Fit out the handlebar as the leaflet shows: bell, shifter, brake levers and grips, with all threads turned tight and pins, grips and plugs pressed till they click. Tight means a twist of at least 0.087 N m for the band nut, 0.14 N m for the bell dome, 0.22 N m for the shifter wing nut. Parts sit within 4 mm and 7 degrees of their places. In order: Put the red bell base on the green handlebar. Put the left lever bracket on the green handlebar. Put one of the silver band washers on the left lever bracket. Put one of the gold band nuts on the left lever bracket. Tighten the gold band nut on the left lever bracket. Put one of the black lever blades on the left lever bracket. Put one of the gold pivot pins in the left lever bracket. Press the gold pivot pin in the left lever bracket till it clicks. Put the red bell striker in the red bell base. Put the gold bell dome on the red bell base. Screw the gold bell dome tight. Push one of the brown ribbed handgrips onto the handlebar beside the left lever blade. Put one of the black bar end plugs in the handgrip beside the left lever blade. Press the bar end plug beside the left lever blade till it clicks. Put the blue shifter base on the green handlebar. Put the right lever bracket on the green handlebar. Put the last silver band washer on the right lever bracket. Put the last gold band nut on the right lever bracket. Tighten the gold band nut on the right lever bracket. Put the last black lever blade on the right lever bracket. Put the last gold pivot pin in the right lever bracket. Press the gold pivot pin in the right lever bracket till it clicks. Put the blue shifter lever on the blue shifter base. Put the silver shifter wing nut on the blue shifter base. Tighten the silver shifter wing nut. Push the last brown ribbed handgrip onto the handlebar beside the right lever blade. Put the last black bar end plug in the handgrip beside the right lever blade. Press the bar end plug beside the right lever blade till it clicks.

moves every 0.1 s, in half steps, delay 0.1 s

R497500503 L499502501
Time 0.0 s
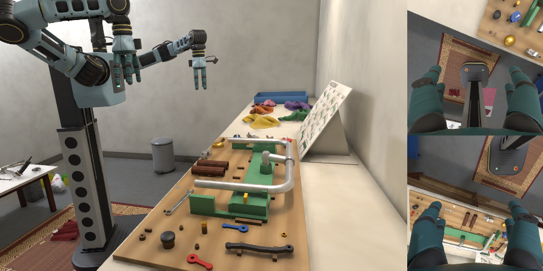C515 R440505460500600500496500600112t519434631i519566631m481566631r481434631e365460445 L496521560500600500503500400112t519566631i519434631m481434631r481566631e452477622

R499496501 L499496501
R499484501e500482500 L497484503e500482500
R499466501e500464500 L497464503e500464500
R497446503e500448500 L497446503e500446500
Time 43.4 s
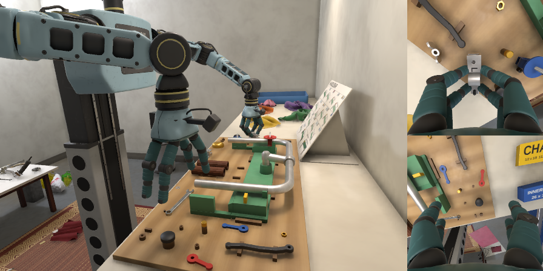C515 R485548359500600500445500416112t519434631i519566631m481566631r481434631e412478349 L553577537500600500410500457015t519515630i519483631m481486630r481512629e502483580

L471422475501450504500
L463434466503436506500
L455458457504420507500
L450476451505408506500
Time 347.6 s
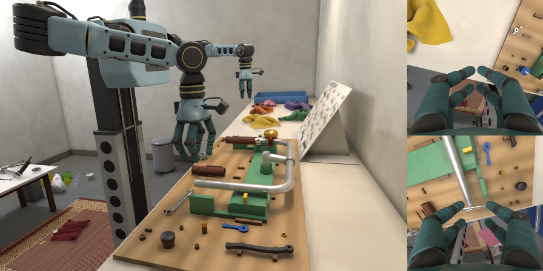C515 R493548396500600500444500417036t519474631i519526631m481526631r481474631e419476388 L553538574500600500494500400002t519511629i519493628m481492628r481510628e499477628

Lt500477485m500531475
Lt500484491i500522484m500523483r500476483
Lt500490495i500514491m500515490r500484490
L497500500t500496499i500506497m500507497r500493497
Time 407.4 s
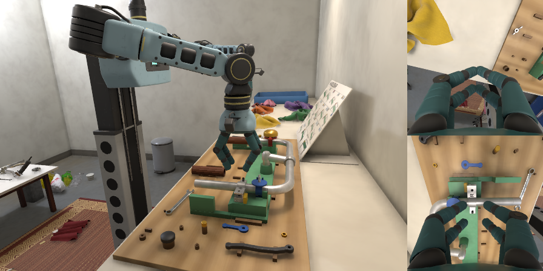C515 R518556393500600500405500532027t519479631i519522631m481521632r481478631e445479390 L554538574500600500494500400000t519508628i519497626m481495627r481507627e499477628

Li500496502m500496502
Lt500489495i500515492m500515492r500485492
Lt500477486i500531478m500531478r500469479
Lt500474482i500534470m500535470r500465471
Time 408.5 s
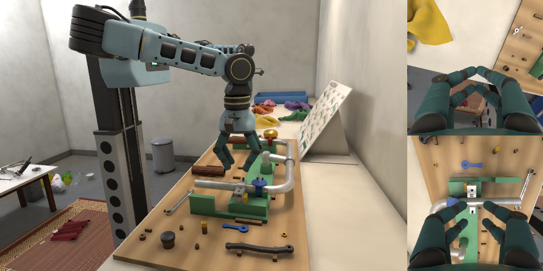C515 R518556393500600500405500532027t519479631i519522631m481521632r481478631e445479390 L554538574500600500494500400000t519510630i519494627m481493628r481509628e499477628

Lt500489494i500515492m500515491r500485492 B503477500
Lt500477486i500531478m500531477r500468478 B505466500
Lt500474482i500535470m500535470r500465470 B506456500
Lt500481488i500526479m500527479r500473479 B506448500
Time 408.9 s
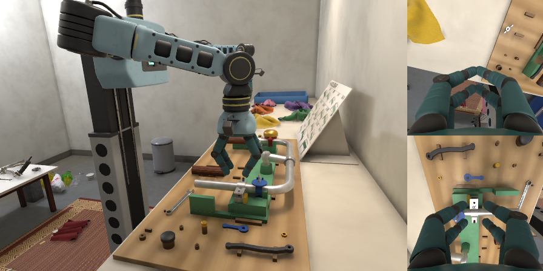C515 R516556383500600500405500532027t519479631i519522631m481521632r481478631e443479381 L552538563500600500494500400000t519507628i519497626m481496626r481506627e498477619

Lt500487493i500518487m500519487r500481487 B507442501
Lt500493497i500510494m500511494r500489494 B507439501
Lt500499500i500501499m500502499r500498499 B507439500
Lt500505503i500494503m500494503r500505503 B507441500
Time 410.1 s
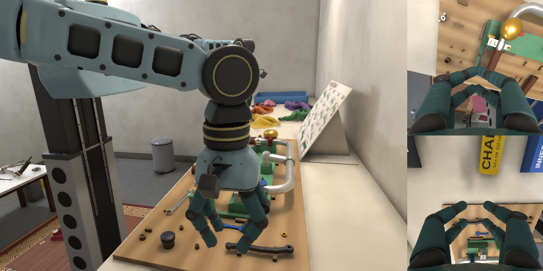C515 R506556329500600500405500532027t519479631i519522631m481521632r481478631e433478325 L541538509500600501494501400000t519507628i519498626m481496626r481506626e485477564

Lt500499500i500501499m500502499r500498499
Lt500505503i500494503m500495503r500506503
Lt500504502m500495502
Lr500504502
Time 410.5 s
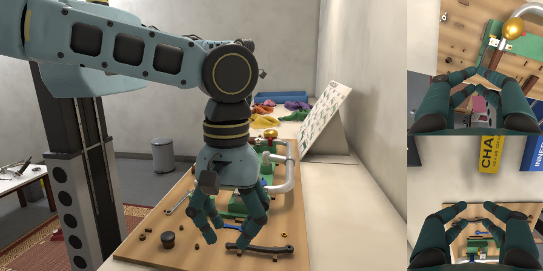C515 R506556329500600500405500532027t519479631i519522631m481521632r481478631e433479326 L541538510500600500494500400000t519510630i519494627m481493628r481509628e485477564

Lt500491496i500512494m500512494r500488494
Lt500479487i500529480m500529480r500470480
Lt500473481i500536469m500536469r500463469
Lt500479486i500529477m500529477r500470477
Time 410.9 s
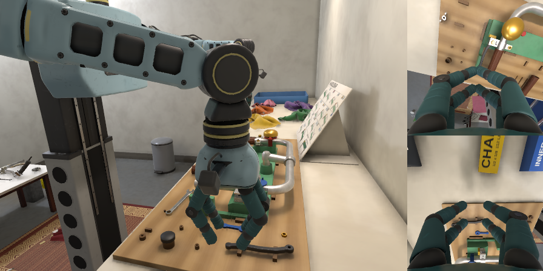C515 R506556329500600500405500532027t519479631i519522631m481521632r481478631e433479326 L541538510500600500494500400000t519507628i519497626m481496626r481506627e485477564

Lt500486492i500521486m500521486r500478486
Lt500492496i500513492m500513492r500486492
Lt500498499i500504498m500504498r500495498
Lt500504502i500495502m500495502r500505502
Lm500495502
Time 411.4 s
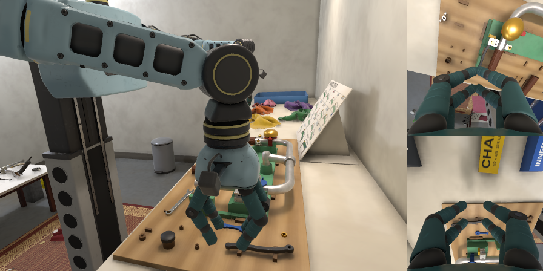C515 R506556329500600500405500532027t519479631i519522631m481521632r481478631e433479326 L541538510500600500494500400000t519508628i519497626m481495627r481506627e485477564

Li500496502
Lt500490495i500512493m500513493r500487493
Lt500478488i500529480m500530480r500470480
Lt500474482i500534470m500535470r500465470
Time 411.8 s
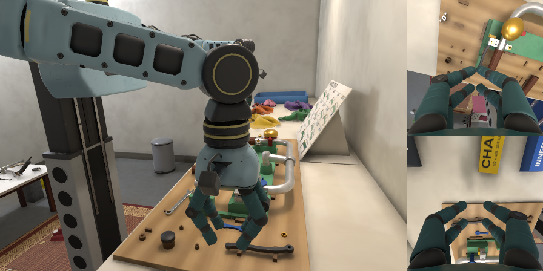C515 R506556329500600500405500532027t519479631i519522631m481521632r481478631e433479326 L541538510500600500494500400000t519509629i519495627m481493627r481508628e485477564

Rt500498501i500501501m500502500r500498501 Lt500477484i500532472m500532472r500467472
Rt500488503i500511503m500512502r500489503 Lt500478484i500530473m500531472r500468472
Rt500473503i500527504m500528503r500473504 Lt500479484i500529473m500530472r500469472
Rt500466500i500538500m500538500r500463500 Li500528473m500529472r500470472
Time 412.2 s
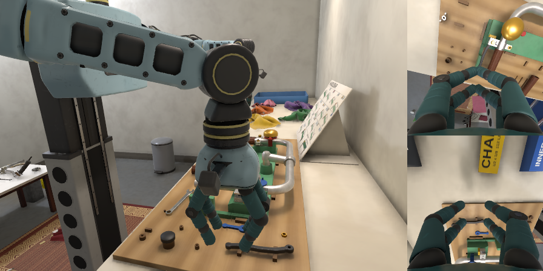C515 R506556329500600500405500532040t519471633i519527633m481527633r481473633e433479326 L541538510500600500494500400000t519507627i519498625m481496626r481506627e485477564

Rt500468497i500534497m500534497r500466497 Lt500480485i500527474m500528473r500471473
hold
Lm500528474r500471474
Li500526476m500528475r500471475
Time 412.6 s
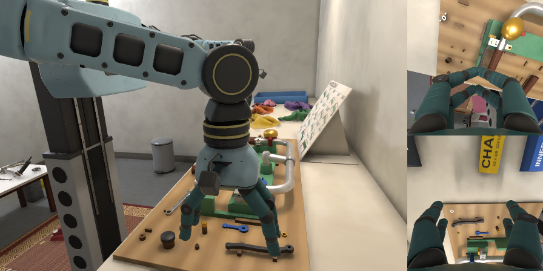C515 R506556329500600500405500532112t519435632i519564632m481563632r481436632e433479326 L541538510500600500494500400000t519507626i519499623m481496625r481506625e485477564

hold
Lt500481488i500524479m500526478r500473478
R500500503500498500500t500506500i500494500m500494500r500506500 Lt500486493i500518487m500520486r500480486
R500500503500488500500t500512500i500488500m500488500r500512500 Lt500491496i500511493m500513492r500487492
R506502503500474500500t500511500i500488500m500488500r500512500 Lt500497500i500504499m500505498r500494498
R511502503500450500500t500510500i500489500m500489500r500511500 Lt500503503i500495504m500496503r500503503
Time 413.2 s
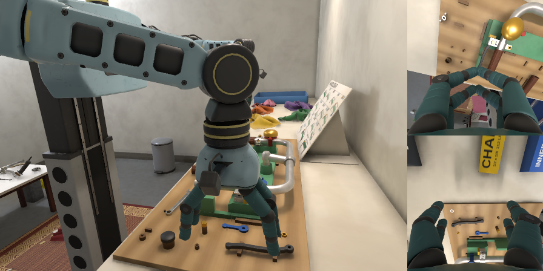C515 R506556329500600500405500530104t519440632i519560631m481560631r481440632e433479326 L541538510500600500494500400000t519508627i519498624m481496625r481506625e485477564

R517504504500426500500t500510500i500489500m500489500r500511500 Lt500504503i500494504m500494504r500505504
R521504505499408501500t500510496i500489495m500489495r500511496
R524506505499398501500t500510491i500489490m500489490r500511491 Lt500489495i500513493m500514493r500486492
R527504505500394500500t500515483i500483483m500483483r500515484 Lt500477487i500530479m500531478r500469478
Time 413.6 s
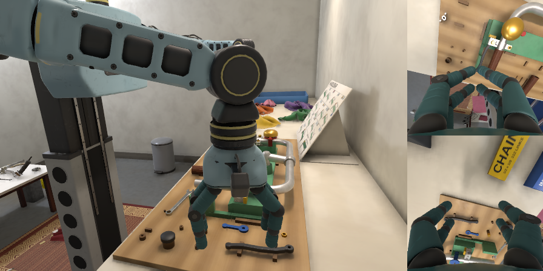C515 R508556329499600500400499496076t519454631i519546631m481546631r481454631e435479327 L541538510500600500494500400003t519512630i519493628m481491628r481510629e485477564

R527504505500392500500t500515484i500485484m500485484r500515484 Lt500474482i500534471m500535470r500465470
R527504505500390500500t500512488i500488488m500488488r500512487 Lt500481488i500526480m500527479r500473480
R525506507500390500500t500509493i500491492m500492492r500508491e526502511 Lt500487492i500518487m500519487r500481487
R524506505500390500500t500508497i500492496m500492496r500508495 Lt500493497i500510494m500510494r500489494
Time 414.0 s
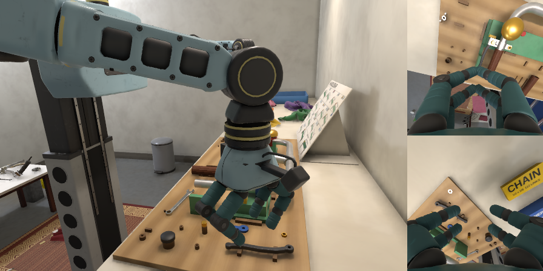C515 R513557330499600500419499442040t519472613i519528613m481528613r481471614e440480328 L541538510500600500494500400000t519507628i519498625m481496626r481506626e485477564

R524506505500390500500t500508499i500492498m500492498r500509498 Lt500499500i500501499m500501499r500498499
R525504504500390500500t500505497i500494496m500493496r500507496 Lt500504503i500493503m500494503r500505503
R527504505501390501500t500502499i500496499m500496499r500504499 Lt500504502i500494503
R527504505501390501500t500505497i500492496m500493496r500507496 Li500496502
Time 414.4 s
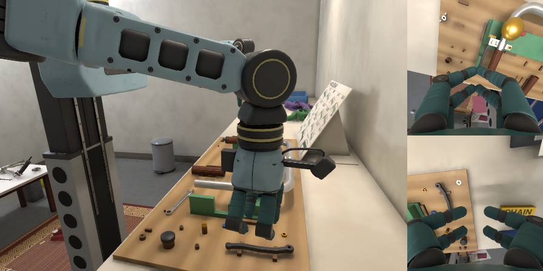C515 R517558330499600499467499406022t519481609i519520609m481519609r481480609e444480330 L541538510500600500494500400000t519509629i519495626m481494627r481508627e485477564

R527506505501390501500t500499501i500501501m500501501r500500501 Lt500489494i500515492m500515492r500485492
R525506507501392501500t500499501i500501501m500501501r500499501 Lt500477486i500531478m500532478r500469478
R524508505500396503500r500498502 Lt500474482i500535471m500535470r500465470
R520514504500412503500i500501501m500501501 Lt500481488i500526480m500527479r500473479
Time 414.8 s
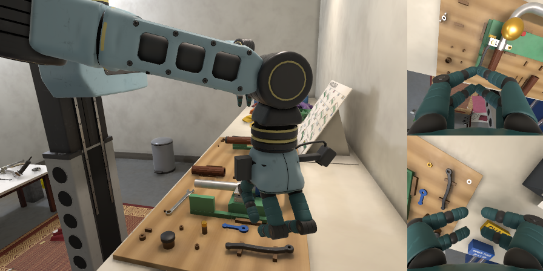C515 R521559330498600499526499403019t519482608i519517608m481517608r481483608e449482333 L541538510500600500494500400000t519507628i519497626m481496627r481506627e485477564

R515522505501432501500 Lt500487493i500518488m500519487r500480487
R508532503500458500500 Lt500493497i500510494m500511494r500489494
R504542504500476500500 Lt500499500i500501499m500502499r500498499
R500546503 Lt500504502i500494503m500494502r500506502
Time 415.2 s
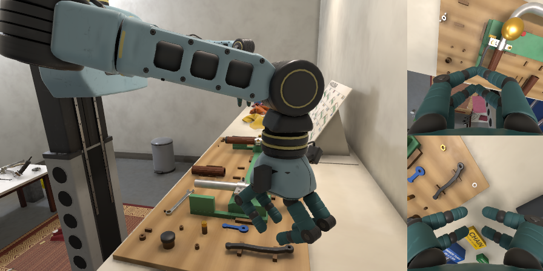C515 R524562331497600498563501422020t519482609i519518609m481518609r481482609e453484335 L541538510500600500494500400000t519508628i519497626m481496627r481506627e485477564

R498550504 Lt500504502i500494503m500495502r500505502
R498550504 Li500496502
R497552503 Lt500489495i500515492m500515492r500485492
R497550503 Lt500477486i500531478m500531478r500468478
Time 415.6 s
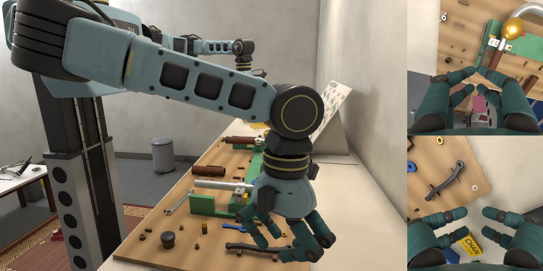C515 R525570331497600498566501425020t519482609i519518609m481518609r481482609e455487337 L541538510500600500494500400003t519511630i519492628m481491628r481511629e485477564

R497546503 Lt500474482i500534470m500535470r500465471
R497538503 Lt500481488i500526480m500527480r500473480
R498528504 Lt500487492i500518487m500519487r500481487
R497516503 Lt500493497i500510494m500511494r500489494
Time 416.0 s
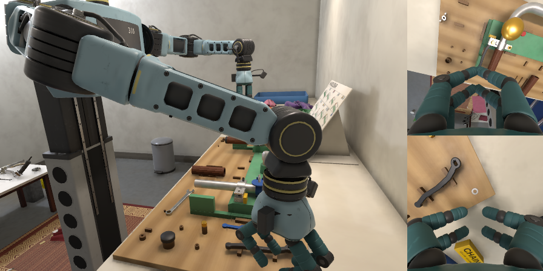C515 R525577331497600498566501425020t519482609i519518609m481518609r481482609e456491340 L541538510500600500494500400000t519507628i519498625m481496626r481506626e485477564

Lt500499500i500501499m500502499r500498499
Lt500504503i500494503m500494503r500505503
Lt500504502i500494503
Li500496502
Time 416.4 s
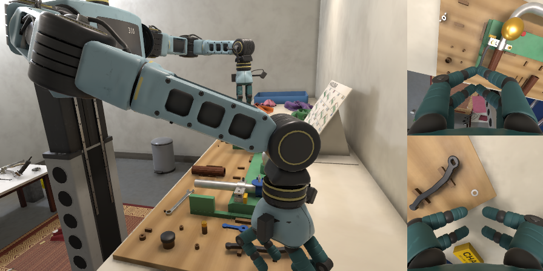C515 R525579331497600498566501425020t519482609i519518609m481518609r481482609e457492340 L541538510500600500494500400000t519509629i519495626m481494627r481508627e485477564

R498500504 Lt500489494i500515492m500515492r500485492
Lt500477486i500531478m500531478r500469478
Lt500474482i500534470m500535469r500465470
Lt500481488i500526480m500527479r500473479
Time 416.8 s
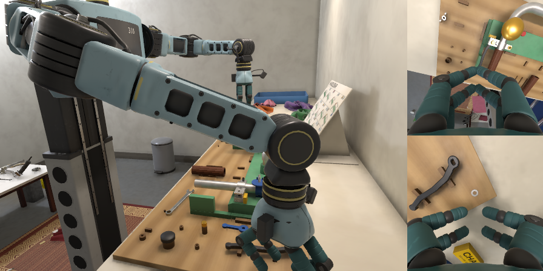C515 R525579331497600498566500425020t519482609i519518609m481518609r481482609e457492340 L541538510500600500494500400000t519507628i519497626m481496627r481506627e485477564

Lt500487493i500518488m500519487r500481487
Lt500493497i500510495m500511494r500489494
Lt500499500i500501500m500502499r500498499
Lt500504503i500494503m500494503r500505503
Lt500504502r500505502
hold
Lt500489494i500514492m500515492r500485492
Lt500476486i500530478m500532477r500468478
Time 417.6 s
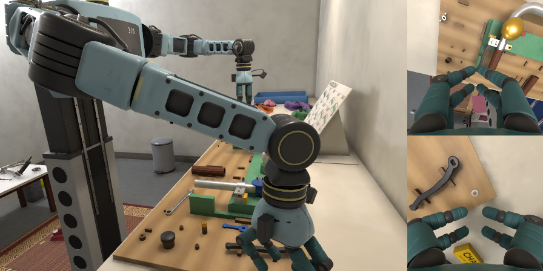C515 R525579331497600498566500425020t519482609i519518609m481518609r481482609e457492340 L541538510500600500494500400003t519512631i519492628m481491629r481511629e485477564

Lt500474481i500534470m500535469r500465470
R497498506 Lt500481488i500526480m500527479r500473480
Lt500487493i500518488m500519487r500481488
Lt500493497i500510494m500511493r500489494
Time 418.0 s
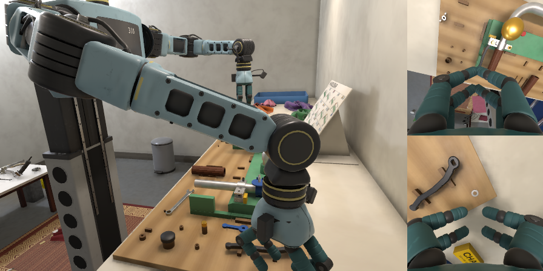C515 R525579331497600498566500425020t519482609i519518609m481518609r481482609e457492340 L541538510500600500494500400000t519507628i519498625m481496627r481505626e485477564

Lt500499500i500501500m500502499r500498499
Lt500505502i500494503m500495502r500506502
Lt500504502r500505502
Lr500504502
Lt500488494i500516491m500517491r500483491
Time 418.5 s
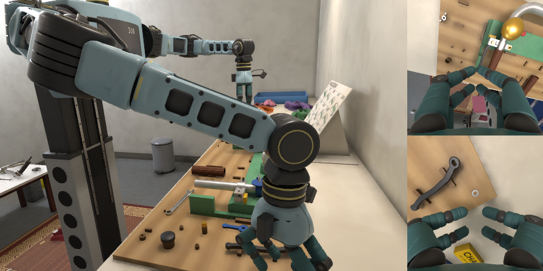C515 R525579331497600498566500425020t519482609i519518609m481518609r481482609e457492340 L541538510500600500494500400003t519511630i519493628m481492628r481510628e485477564

R500506506 Lt500476485i500532476m500532476r500468477
R504512507 Lt500474482i500534471m500534471r500465471
R508522512 Lt500480487i500527478m500528478r500472478
R512532513499500499500 Lt500486492i500519486m500520486r500479486
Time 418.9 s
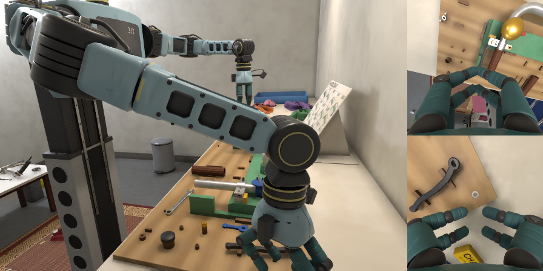C515 R525580331497600498566501425020t519482609i519518609m481518609r481482609e457492341 L541538510500600500494500400000t519507628i519498625m481496626r481506626e485477564

R512536513 Lt500492496i500511493m500512493r500488493
R509536513 Lt500499499i500502498m500503498r500496498
R504528510 Lt500505503i500494503m500494503r500506503
R501520507
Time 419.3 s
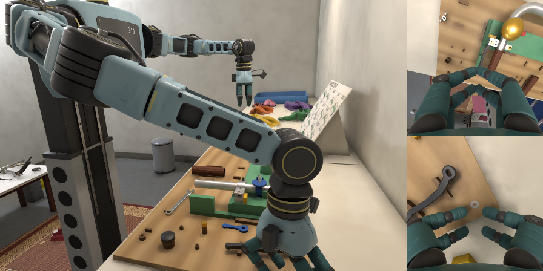C515 R527586333497600498566500425020t519482609i519518609m481518609r481482609e460496345 L541538510500600500494500400000t519508628i519496626m481495627r481507627e485477564

R498512504 Lm500496502r500504502
Lt500491496i500511495m500512494r500488494
Lt500478487i500528481m500529480r500471480
Lt500472481i500536470m500537470r500463470
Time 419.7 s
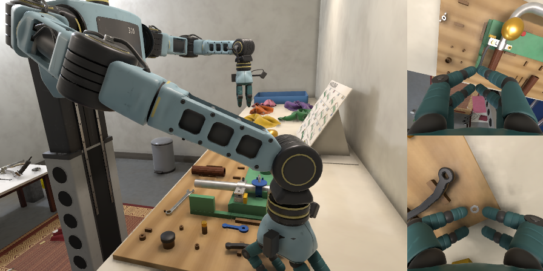C515 R527588333498600498566500425020t519482609i519518609m481518609r481482609e461498347 L541538510500600500494500400000t519508629i519496626m481495627r481507627e485477564

Lt500479487i500528478m500529478r500471478
Lt500485492i500520486m500521486r500478486
Lt500491496i500512493m500513493r500486493
Lt500498499i500503498m500504498r500495498
Rt500505500i500495500m500495500r500505500 Lt500504502i500494503m500495503r500505503
Lm500495502r500504502
Rt500505500m500495500r500505500
Rt500505500i500495500m500495500r500505500 Lt500494497i500508496m500508496r500491496
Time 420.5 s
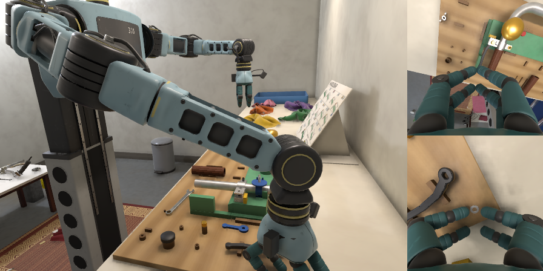C515 R527588333498600498566500425013t519485609i519515609m481515609r481485609e461498347 L541538510500600500494500400000t519510630i519494628m481493629r481509629e485477564

Rt500505500i500495500m500495500r500505500 Lt500481489i500526483m500526483r500474483
Rt500505500i500495500m500495500r500505500 Lt500472481i500536469m500537469r500463469
Rt500505500i500495500m500495500r500505500 Lt500478485i500530476m500531475r500469475
Rt500499500i500500499m500495500r500505500 Lt500484491i500522485m500523484r500477484
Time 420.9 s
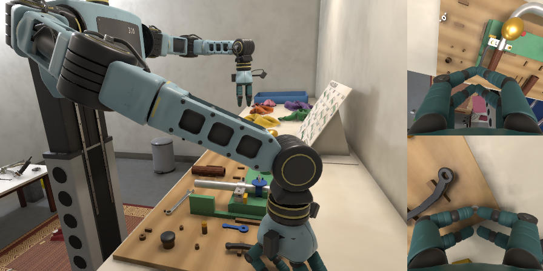C515 R527588333498600498566500425004t519490609i519511609m481509609r481491609e461498347 L541538510500600500494500400000t519507628i519498626m481496627r481505627e485477564

Rt500501498i500498498m500500499r500501499 Lt500490495i500514491m500515491r500485491
Rt500503497i500495496m500498497r500502497 Lt500496499i500505497m500506497r500494497
Lt500503502i500496502m500497502r500503502
Lt500504502i500495503m500495502r500505502
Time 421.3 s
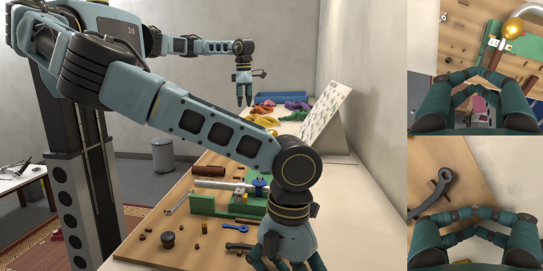C515 R527588333498600498566500425004t519490609i519510609m481507608r481493609e461498347 L541538510500600500494500400000t519508628i519497626m481495627r481506627e485477564

Rm500498499
Lt500494497i500507496m500508496r500492496
Lt500481489i500525483m500526483r500474483
Lt500472481i500536469m500536469r500463469
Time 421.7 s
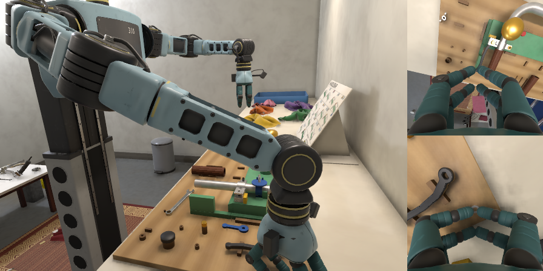C515 R527588333498600498566500425004t519490609i519510609m481507608r481494608e461498347 L541538510500600500494500400000t519510630i519494628m481493628r481509628e485477564

Lt500478486i500530476m500531476r500469476
Lt500484491i500522484m500523484r500476484
Lt500490495i500514491m500515491r500485491
Lt500496499i500506497m500506497r500493497
Lt500503502i500496502m500497502r500503502
Lt500504502i500495502m500495502r500505502
hold
Lt500493497i500509496m500509495r500490495
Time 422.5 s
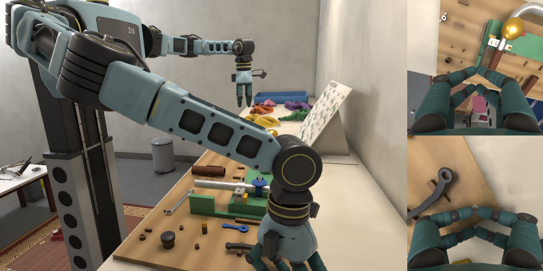C515 R527588333498600498566500425004t519490609i519510609m481507608r481494608e461498347 L541538510500600500494500400000t519510630i519494627m481493628r481509628e485477564

Lt500480489i500526483m500527483r500473483
R497496503 Lt500472481i500536470m500536470r500463470
R498492504500502500500 Lt500479486i500529477m500529477r500470477
R497482508500506500500 Lt500485491i500521485m500522485r500478485
